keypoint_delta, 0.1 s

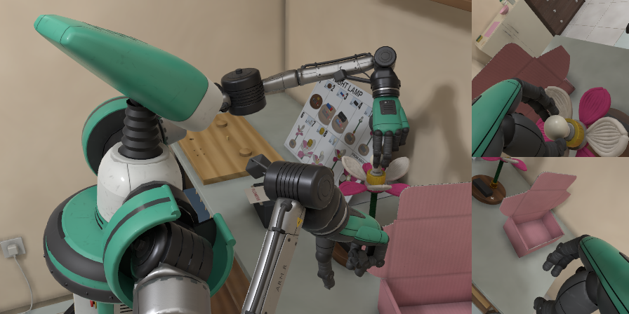R 135 514 592, 0 100 -1, 81 1 59, 37, tips 15 21 124, 24 73 126, 6 73 126, -10 40 66, -21 39 60. L 304 587 1060, 1 100 0, 7 0 100, 30, tips 16 -23 124, 24 -68 125, 7 -68 125, -10 -43 56, -22 -42 51. Base. Camera 1649, -2 47 88, 100 4 0

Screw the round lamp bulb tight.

R500500501497500496504500502t500500500i501499500r500500500l500500500 L502501501485501505509501494t500504500i500495500m500495500r500500500l500500500 B500500500
